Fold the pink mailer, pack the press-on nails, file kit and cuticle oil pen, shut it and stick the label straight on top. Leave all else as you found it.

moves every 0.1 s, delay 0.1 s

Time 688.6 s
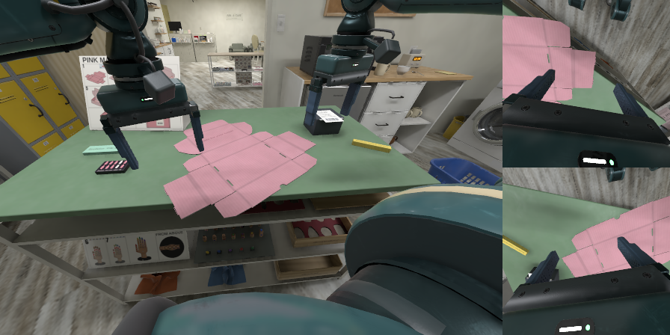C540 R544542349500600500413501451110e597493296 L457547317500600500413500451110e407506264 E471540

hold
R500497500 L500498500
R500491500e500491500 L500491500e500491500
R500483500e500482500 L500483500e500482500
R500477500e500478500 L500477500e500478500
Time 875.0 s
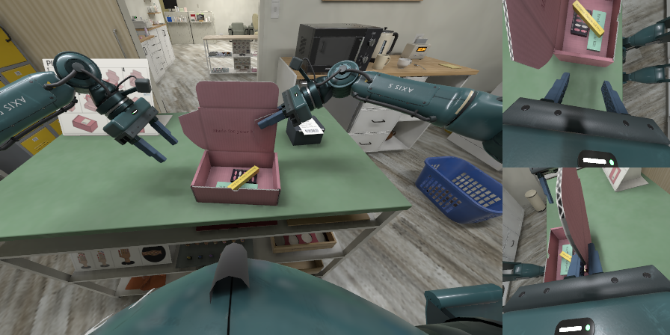C545 R503560356415553503501497600009e603533302 L441570341556583503502502400061e377542273 E495544

L484487543506474481500
L485487545506475482500
L492491551504481488500e508502510
L503496554503488494500
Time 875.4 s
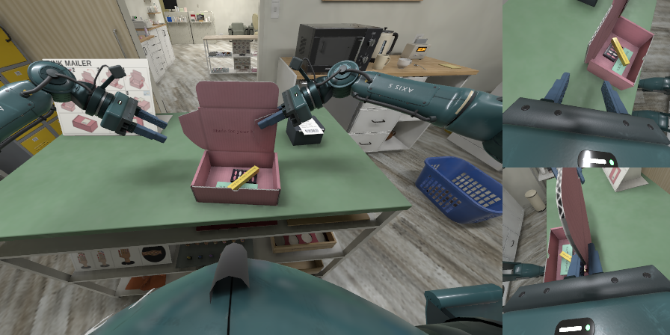C545 R503560356415553503501497600009e603534302 L433565363569564534543503410061e377545273 E495544

L524499540503496496500
L541500518503503496500
L535500489503512495500
L519501467503518493500
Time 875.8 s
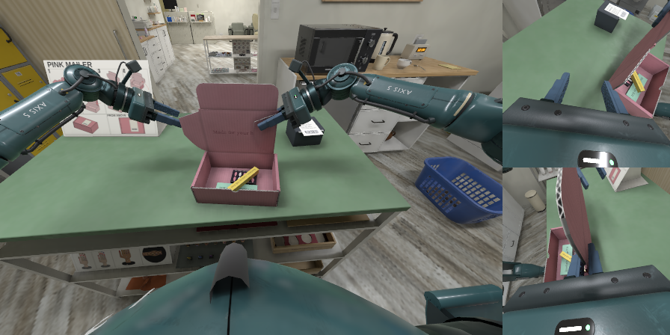C545 R503561356415553503502497600009e603534302 L445565373573558536542503409060e384548282 E495544

L516501462502521495500
L523502468501523498500
L529501480500522499500
L529501491500519500500
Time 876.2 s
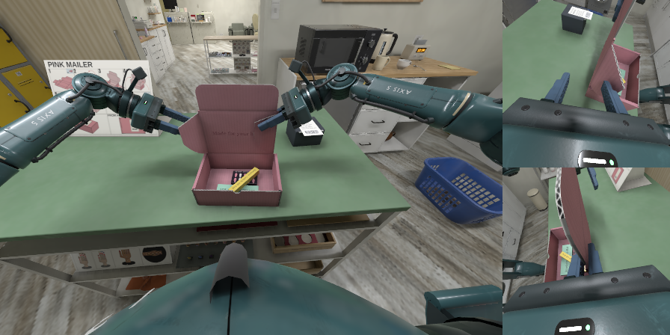C545 R503561355415553501499497600009e603534302 L453565359584553512513503401060e386552283 E495544

L528501498500512500500
L526500502500505500500
L526499504
L526500505
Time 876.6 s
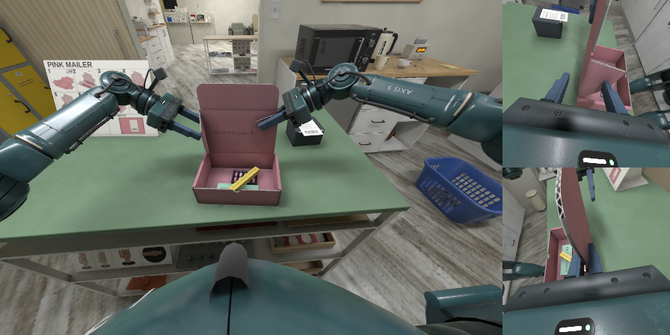C545 R504561356415553503502497600009e603534302 L466565358585553500497503400061e393552290 E495544

L518501504
hold
hold
hold
